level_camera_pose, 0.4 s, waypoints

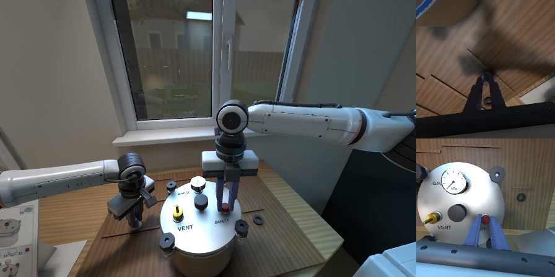R 48 333 284, -1 100 1, 100 1 8, 21. L -261 472 336, -22 97 11, -43 1 -90, 17. Base. Camera 515, 0 41 91, 100 0 0
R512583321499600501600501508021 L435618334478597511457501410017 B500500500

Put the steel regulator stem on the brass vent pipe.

R512586321500600500600500507000 L435618334479597510457500410000
